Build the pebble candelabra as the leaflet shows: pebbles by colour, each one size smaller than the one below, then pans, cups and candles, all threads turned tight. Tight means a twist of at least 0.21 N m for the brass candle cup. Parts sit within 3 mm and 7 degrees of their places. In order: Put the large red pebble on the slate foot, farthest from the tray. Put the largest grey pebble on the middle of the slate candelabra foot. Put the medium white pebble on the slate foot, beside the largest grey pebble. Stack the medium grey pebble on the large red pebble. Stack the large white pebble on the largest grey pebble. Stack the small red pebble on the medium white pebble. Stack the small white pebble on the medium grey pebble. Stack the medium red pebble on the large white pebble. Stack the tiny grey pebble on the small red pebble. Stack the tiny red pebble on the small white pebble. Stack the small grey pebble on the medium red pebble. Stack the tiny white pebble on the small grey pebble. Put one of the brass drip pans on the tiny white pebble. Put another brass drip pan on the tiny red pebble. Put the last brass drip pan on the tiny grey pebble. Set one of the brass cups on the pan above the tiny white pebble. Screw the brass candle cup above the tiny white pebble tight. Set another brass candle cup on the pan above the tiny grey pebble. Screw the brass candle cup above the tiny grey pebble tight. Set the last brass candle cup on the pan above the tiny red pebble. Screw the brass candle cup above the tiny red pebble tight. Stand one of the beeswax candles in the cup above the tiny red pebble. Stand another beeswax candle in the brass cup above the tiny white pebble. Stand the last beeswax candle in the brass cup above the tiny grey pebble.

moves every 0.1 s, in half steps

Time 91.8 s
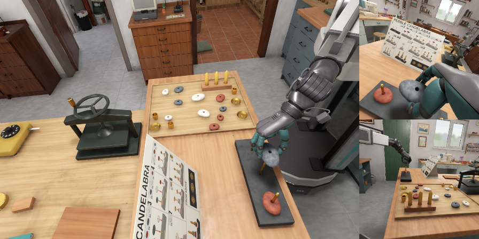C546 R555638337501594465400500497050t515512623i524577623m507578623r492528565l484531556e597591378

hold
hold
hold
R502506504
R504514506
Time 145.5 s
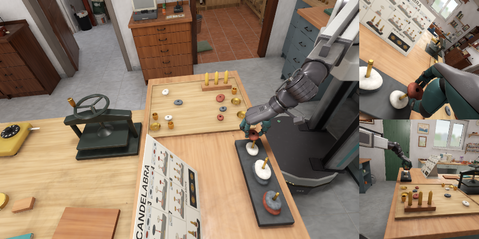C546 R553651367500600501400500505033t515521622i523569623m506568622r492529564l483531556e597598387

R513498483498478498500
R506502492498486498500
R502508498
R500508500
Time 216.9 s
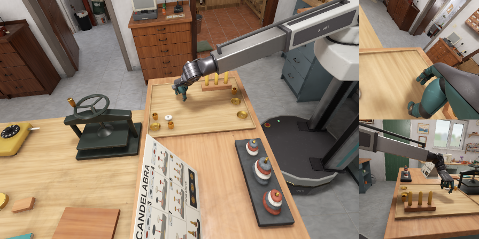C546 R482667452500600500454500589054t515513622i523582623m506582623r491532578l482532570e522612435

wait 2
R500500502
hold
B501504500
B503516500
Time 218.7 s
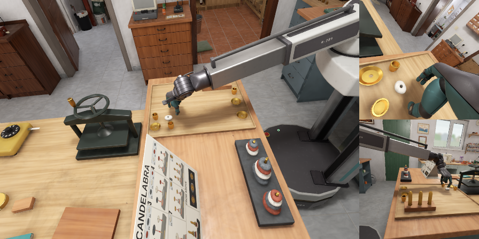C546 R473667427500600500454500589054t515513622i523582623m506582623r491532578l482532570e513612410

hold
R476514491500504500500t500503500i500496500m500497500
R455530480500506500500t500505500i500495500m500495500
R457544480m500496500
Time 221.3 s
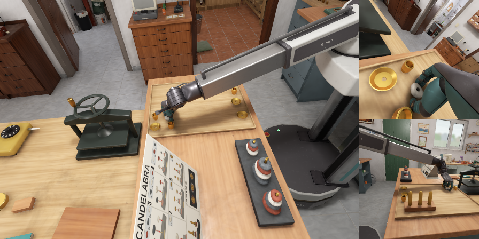C546 R465678424500600500457500590034t515524621i524572623m506573622r492531576l482532568e504622407

Rt502524493i499488498m499488497r500499496l502499496
Rt502519494i499488498m499489497r500499496l502500496
R500494502t502518494i499485497m500490497r500499496l501499496
R502476500t502519494i499485497m500489497r500499496l501499496
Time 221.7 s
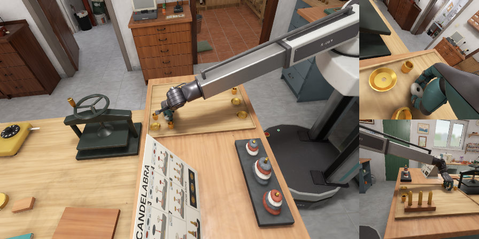C546 R465677424500600500457500590026t515528621i524570623m506568621r492530572l483531563e504622407

R510456496500498498500t503520493i498485497r500499496l501499496
R535448478500488498500t503522492r500499496
R562450459500476500500r500499496
R578456449500470500500t504522492r500499496l500501499
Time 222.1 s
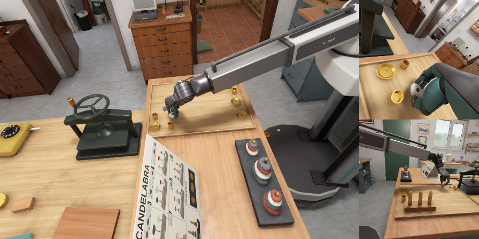C546 R475667417500600500447500585026t514527621i523569623m506567622r492528568l484530559e513613404

R583460446500470500500
R583460446500470500500
R585460444500468500500r500500497l500501499
R583462444500468500500
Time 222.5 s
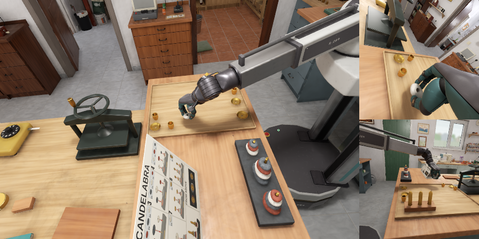C546 R493658405500600501429499570026t515527621i523569623m506567622r492528565l483531557e535605398

R583462444498470498500
R581462444498470498500
R579464441500468498500
R579466437500466498500
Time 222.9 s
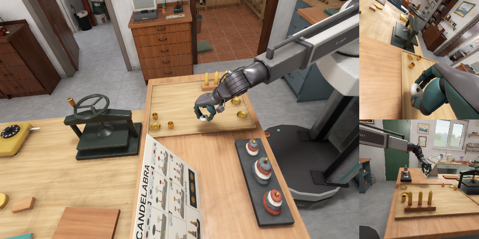C546 R510650392500600501415499552026t515527621i523569623m506567622r492528565l483531556e556598393

R575470433498466498500
R575472429498466500500
R573474425498464500500
R570478423498464498500
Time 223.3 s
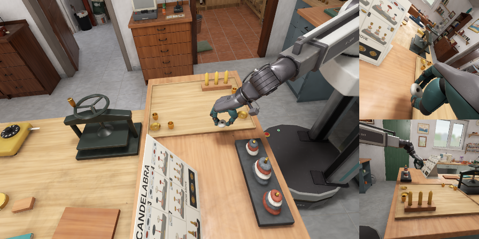C546 R525645379499600501405499531026t515527621i523569623m506567622r492528565l483531556e573593387

R566482421498464498500
R564484417498462498500
R562486415498462498500
R560488413498462498500
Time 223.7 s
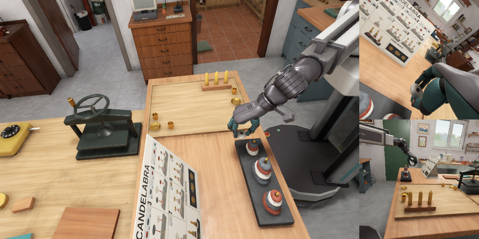C546 R541641359500600501400500501026t515527621i523569623m506567622r492528565l483531556e586590380

R558488414500462498500
R556488416498462500500
R552490422498466500500
R539492440498474498500
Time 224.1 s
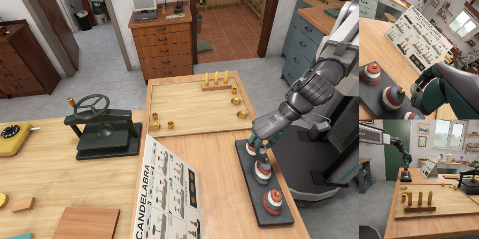C546 R553639341499600501403500475026t515527621i523569623m506567622r492528565l483531556e595588371

R526494459498482498500
R513502479498490498500
R502508492
R498506500
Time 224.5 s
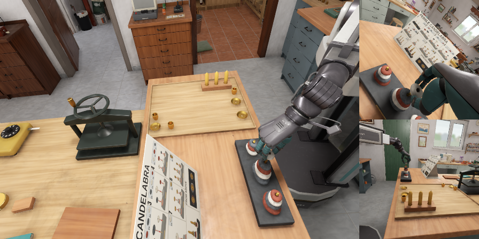C546 R556640337500600501405500469026t515527621i523569623m506567622r492528565l483531556e597588368

hold
Rt503523491m500492497r500501498
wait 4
R498498502
R496498502
hold
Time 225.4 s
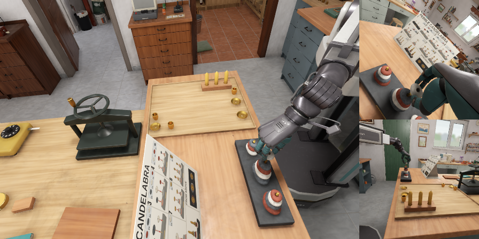C546 R555640337500600500405500469026t515528621i523569623m506567622r492529564l483531556e597588368

hold
hold
R502504502
R502508500
R500510500
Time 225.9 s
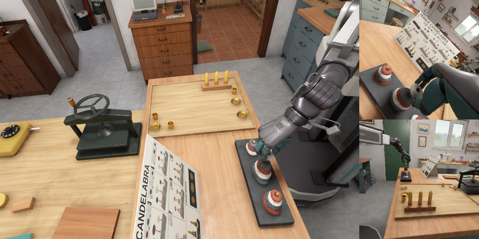C546 R556640337500600500405500469026t515528621i523569623m506567622r492529564l483531556e597589368

R498510502
R498510504
R498508504
R498506504
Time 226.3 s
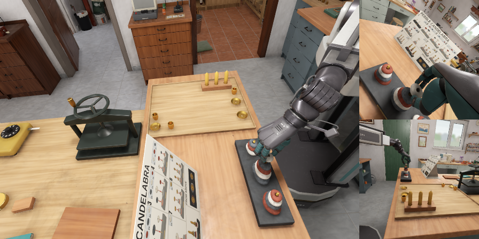C546 R556643337500600500405500469026t515528621i523569623m506567622r492529564l483531556e597591368

R498504502
hold
hold
hold
R498502504
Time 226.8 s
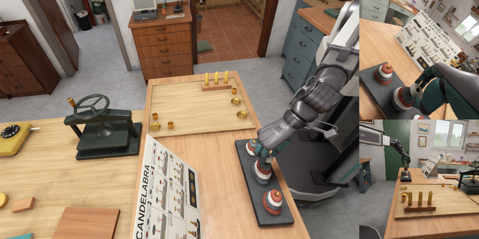C546 R556643337500600500405500469026t515528621i523569623m506567622r492529564l483531556e597591368

R498506502
R498506502
hold
hold
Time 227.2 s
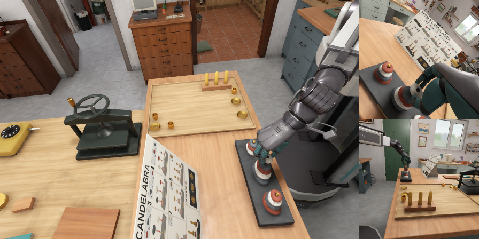C546 R555644337500600500405500469026t515528621i523569623m506567622r492529564l483531556e597592368

hold
R498510502
R500522502
R500524502
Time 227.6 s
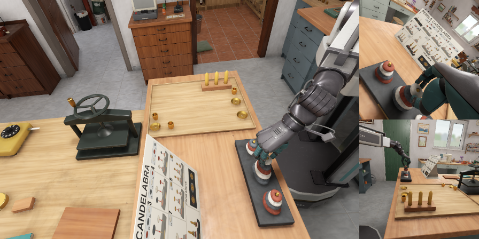C546 R556647337500600500405500469026t515528621i523569623m506567622r492529564l483531556e597594368

R498518502
R498508502
hold
hold
Rt502512496i499493499m500496499
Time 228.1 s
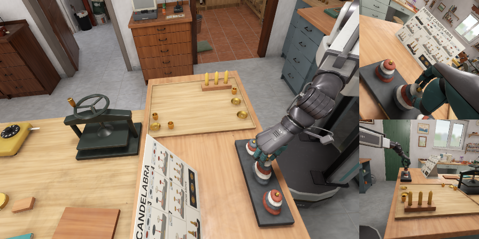C546 R556649337500600500405500469026t515528621i523569623m506567622r492529564l483531556e597596368

R498496502t500501500i500501500m500501500r500501500
Rt500499500r500501500
R498492502r500499500
R498474502t500499500i500501500m500501500r500499500
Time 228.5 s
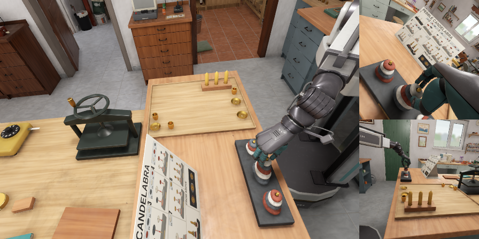C546 R555648337500600500405500469029t515526621i523571623m506569622r493529564l483531557e597595368

R498452506500498500500t500499500
R493440516500492500500t500494500i500505500m500506500r499500503l500499505
R489440528500484500500t500491501i500509500m500510501r499502509l500499507
R480472547500476500500t500489501i500511500m500512501l500500506
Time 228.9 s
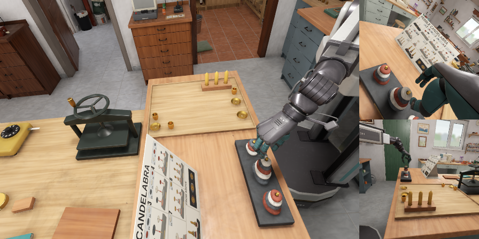C546 R554637340500600501407500464039t515521622i524576623m506574622r492529569l483530561e596586372

R473510563500468500500t500488500i500511500m500512500r500501505l500502508
R471528569498464500500t500489500i500510500m500511500r500500504
R471532569498462500500m500507500r500501503l500501506
R473530571500464500500i500502500r499501503
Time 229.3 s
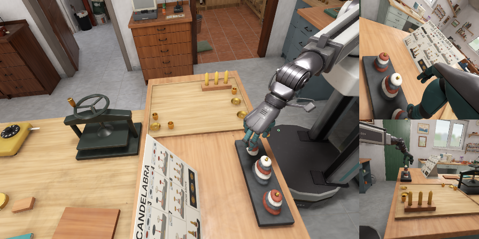C546 R549641353500600500419500441066t515508622i524589623m506588623r492530576l482532568e589589388

R475532573500464500500
R479530573500462500500
R483530575500462500500
R486532579502462500500
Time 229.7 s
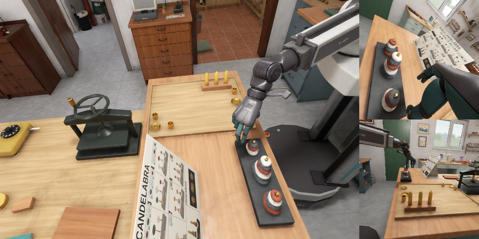C546 R545648368500600500438500421067t515507622i524589623m506589623r491531578l482532570e581595404

R490532582502464500500
R496532584500464500500
R500530586500462500500
R504530588502462498500
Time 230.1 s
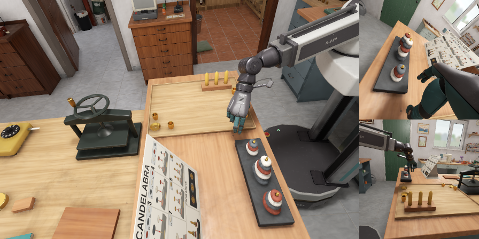C546 R544654385499600499462499408067t515507622i524589623m506589623r491531578l482532570e575600420

R506530588502462498500
R510532591502462500500
R512532593502464500500
R512530591502464498500
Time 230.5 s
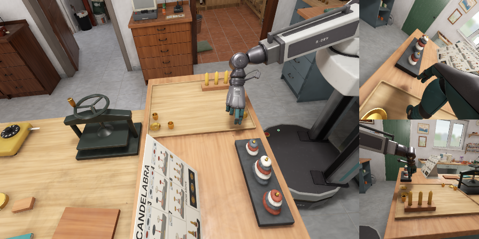C546 R546661404499600499488499401067t515507622i524589623m506589623r491531578l482532570e570606436

R510528581502468498500
R507522564502474498500
R506514546502482498500
R503510528504490498500
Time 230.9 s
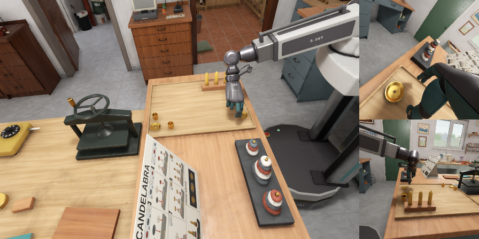C546 R548666418499600499508499400067t515507622i524589623m506589623r491531578l482532570e566610447

R501506514502494498500
R500502508
hold
hold
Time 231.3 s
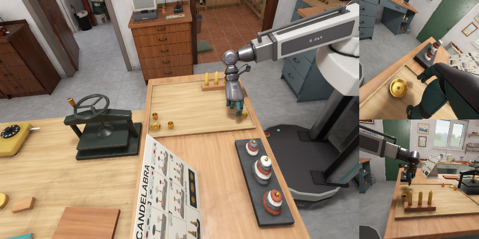C546 R549666420500600500510500401067t515507622i524589623m506589623r491531578l482532570e566610448

hold
hold
R526514501
R550528502
R548540502
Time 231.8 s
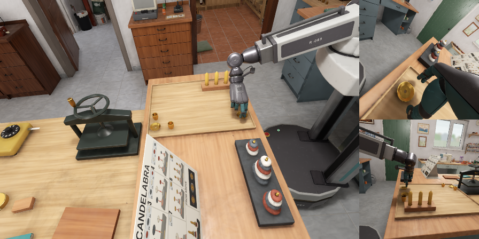C546 R555670420500600500510500401067t515507622i524589623m506589623r491531578l482532570e571612448

R530546503
R512540503
R502526502
hold
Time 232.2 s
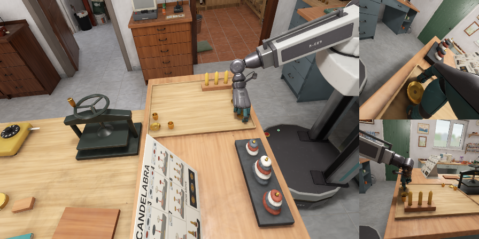C546 R558678420500600500510500401067t515506622i524589623m506589623r491531578l482532570e574619448

R500502502
hold
hold
R498500502500500500500
Rt501499500
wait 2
R500502500
R500504500
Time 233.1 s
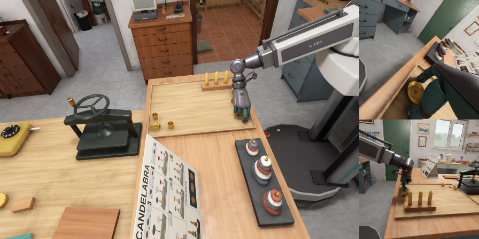C546 R558678420500600500510500401069t515505622i524589623m506589623r491531578l482532570e574619448

Rt500501500
R498504500
hold
hold
R498502500
R498500500
Rt500502500
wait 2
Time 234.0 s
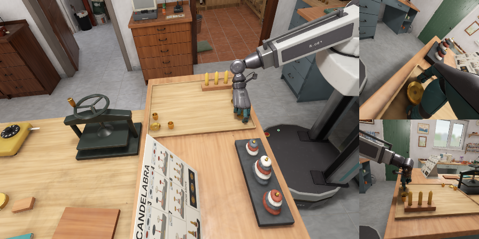C546 R558678419500600500510500401068t515506622i524589623m506589623r491531578l482532570e574619447

Rt500504500i500498500m500496500
Rt500507500i500495500m500493500
Rt500510500i500492500m500490500
Rt500510500i500490500m500490500
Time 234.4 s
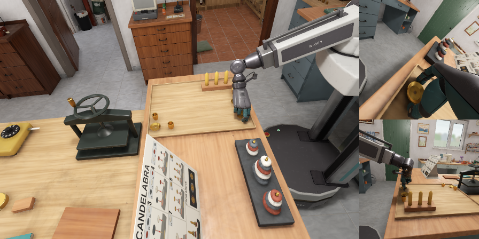C546 R558678420500600500510500401054t515512622i524582623m506581623r491531578l482532570e574619447

Rt500508500i500490500m500495500
Rt500507500i500496500m500495500
Rt500497500i500499500m500499500
Rt500503499i500497500m500496499r500500498l500500499
Rt501511498i499493499m500492498r500499496l501499497
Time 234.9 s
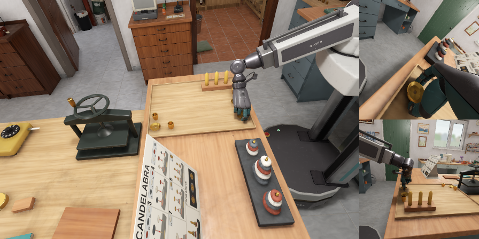C546 R558678419500600500510500401048t515513622i524577623m506577623r491531577l482532569e574619447

Rt501517497i499492499m500491498l502499496
R498488502r500499496l502500496
R498466500t501519496i499489499m500489498r500499496l502500496
R491454480500508500500r500499496l501500496
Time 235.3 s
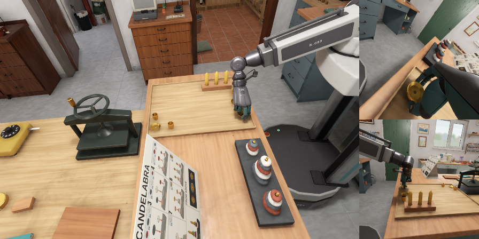C546 R558674419500600500510500401046t515515622i524576623m506576623r491530574l483531564e574616447

R478456449500522500500r500499496l501499496
R469462427500532500500r500499496l501499496
R464466418498536500500r500499496
R464470416498538502500r500499496l500500498
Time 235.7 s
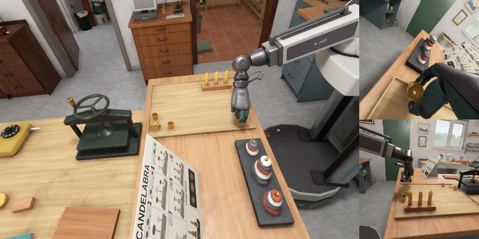C546 R551665403501600501487501401046t515515622i524576623m506575623r492528569l484530559e575609437

R462468414498538502500r500500496
R464468414498538502500
R468470418498538502500r500500497l500501499
R472470421498538502500
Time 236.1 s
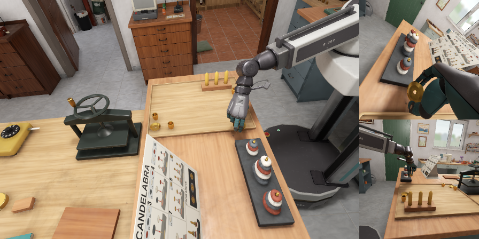C546 R544659385500600501460501408046t515515622i524576623m506575623r492528566l483531557e575604421

R475468423498538502500
R481468425498538502500r500500497
R487468429498538500500
R493468434498536500500
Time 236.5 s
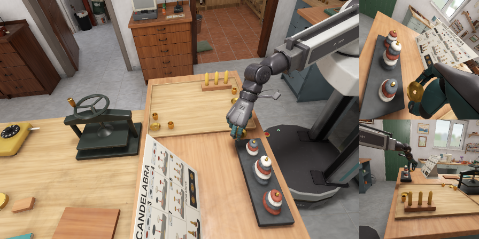C546 R541652369501600500436501423046t515515622i524576623m506575623r492528564l483531556e577599406

R499470436498538502500
R505470440498538502500
R510470444500536502500
R516468449500536500500
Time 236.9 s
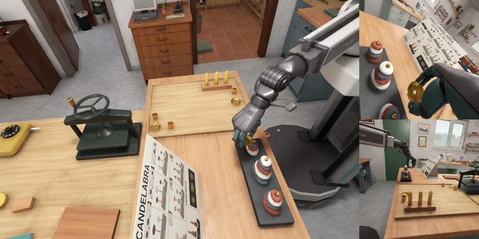C546 R543646356500600500418500443046t515515622i524576623m506575623r492528564l483531556e583594392

R522468453498538500500
R526470455498538500500
R528468455500536500500
R530470455500536500500
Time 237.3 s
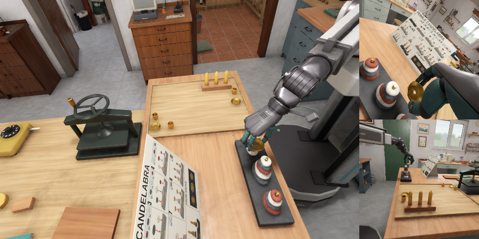C546 R549639346500600500405500468046t515515622i524576623m506575623r492528564l483531556e591588378

R530470457500536500500
R528474459500536500500
R526482461500534500500
R519500471500526498500
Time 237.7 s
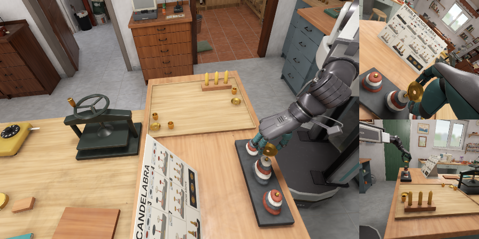C546 R555635338499600500400499493046t515515622i524576623m506575623r492528564l483531556e597584364

R509522486
R502530498
R498522504498500500500
R498510504
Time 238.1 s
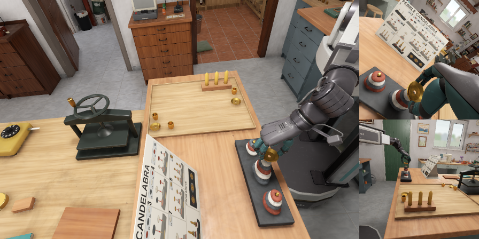C546 R555640337500600500400500496046t515515622i524576623m506575623r492528564l483531556e598588361

R498502502500500500500
hold
hold
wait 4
R498504506
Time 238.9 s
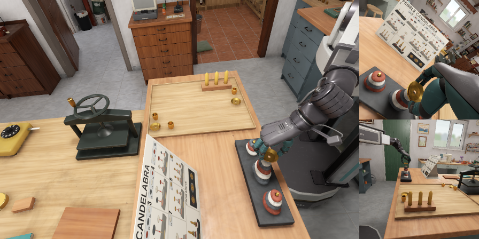C546 R555640336500600500400500496046t515515622i524576623m506575623r492528564l483531556e598588361

R496510508
R496512506
R496510504
R498508504
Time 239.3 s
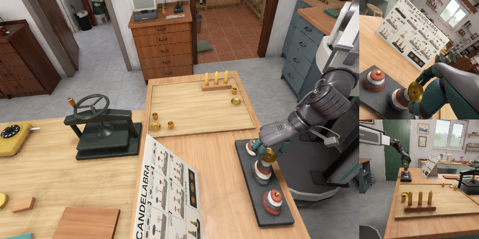C546 R555642337500600500400500496046t515515622i524576623m506575623r492528564l483531556e598590362

R498506504
hold
R496500502
hold
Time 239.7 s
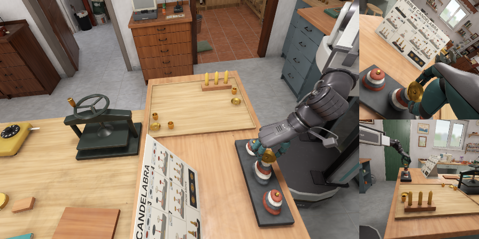C546 R555643337500600500400500496046t515515622i524575623m506575623r492528564l483531556e598591362

R498498500
R502498500
hold
R502500504
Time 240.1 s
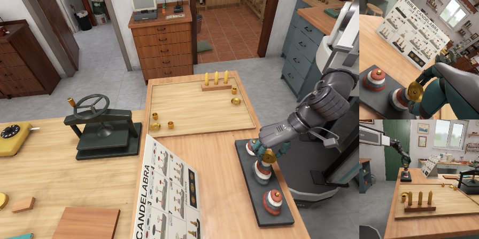C546 R555643337500600500400500496046t515515622i524575623m506575623r492528564l483531556e598591362

R500500506
R498500506
R496498506
R496498504
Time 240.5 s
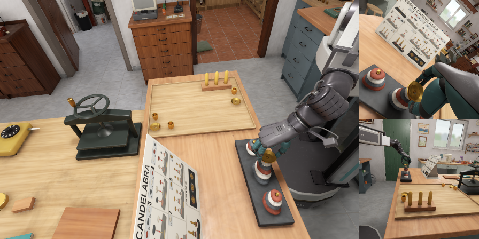C546 R555643338500600500400500496046t516515622i524576623m506575623r492528564l483531556e598591362

R498500500
hold
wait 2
R498500502
R498502502
